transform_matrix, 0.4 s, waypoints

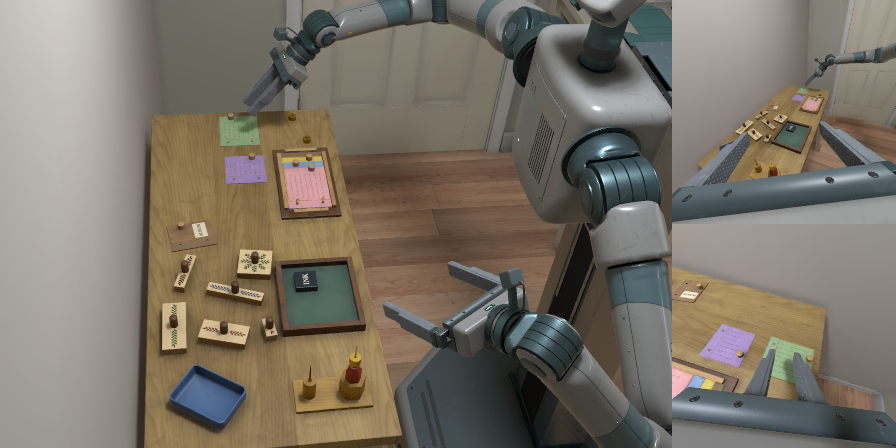R 641 -509 84, 66 13 -74, 19 -98 -1, 33. L 409 338 328, 46 -79 -40, -85 -52 5, 128. Base. Camera 719 1203 1319, -13 -71 -69, -99 13 6
right matrix: 0.732 0.189 0.655 0.641 0.136 -0.982 0.131 -0.509 0.668 -0.007 -0.744 0.084; gripper: 0.033
left matrix: 0.249 -0.855 0.455 0.409 -0.321 -0.516 -0.794 0.338 0.914 0.052 -0.403 0.328; gripper: 0.128
base: 0.000 0.000 0.000

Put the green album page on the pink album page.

right matrix: 0.736 0.189 0.650 0.686 0.139 -0.982 0.128 -0.569 0.662 -0.004 -0.749 0.058
left matrix: 0.249 -0.855 0.455 0.409 -0.320 -0.516 -0.794 0.338 0.914 0.052 -0.402 0.328
